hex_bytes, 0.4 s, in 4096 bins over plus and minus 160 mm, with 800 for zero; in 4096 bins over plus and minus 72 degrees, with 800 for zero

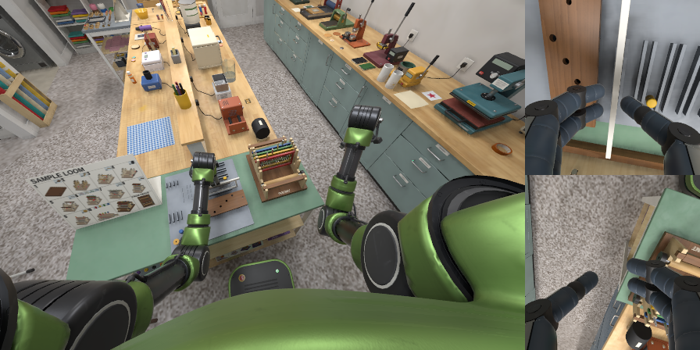R 373 572 506, 6 98 17, -74 15 -65, 30, tips 0 -24 146, 12 23 147, -12 23 147. L -236 770 432, 3 99 -10, -34 10 93, 16, tips 0 17 145, 12 -16 146, -12 -16 147. Base. Camera 899, 0 85 52, 100 0 0

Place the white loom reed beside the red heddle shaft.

800800800800800800C418008008008008008008008008007EE807800800800800DE3800800800800800800800800800800800800
